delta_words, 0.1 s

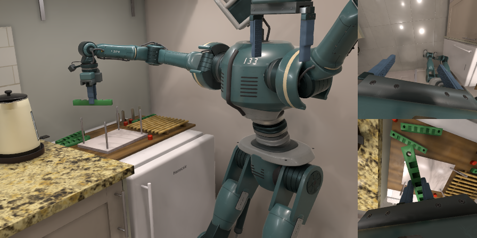R -368 330 1520, 0 100 0, 13 0 99, 21. L 191 81 741, 0 100 0, -56 0 83, 110. Base. Camera 535, -1 27 96, 100 4 0

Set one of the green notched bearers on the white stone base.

R right 2 down 2 near 22 cw 10 close 6 L right 0 B500500500
